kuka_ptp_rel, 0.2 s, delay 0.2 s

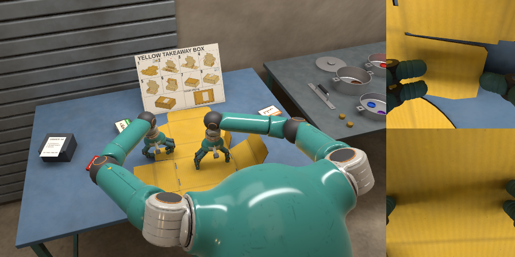R joints 76 26 -62 83 66 -91 -19, 483 -16 18, 0 1 -100, 7 100 1, 114, tips 0 -67 145, 12 64 147, -12 64 147. L joints 74 45 -61 71 77 -71 -55, 598 180 14, 13 -17 -98, 6 98 -17, 48, tips 0 36 132, 12 -29 130, -12 -29 130. Torso joints 458. Base. Camera -356 267 1029, 71 -18 -68, -27 -96 -3

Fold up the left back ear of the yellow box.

R: GRIP(110.8)
L: PTP_REL {A1 1.81, A2 -0.58, A3 0.35, A4 1.28, A5 0.05, A6 -1.96, A7 2.32}
L: GRIP(32.9)
L: SET_thumb({thumb_x 0.0, thumb_y -2.5, thumb_z -1.1})
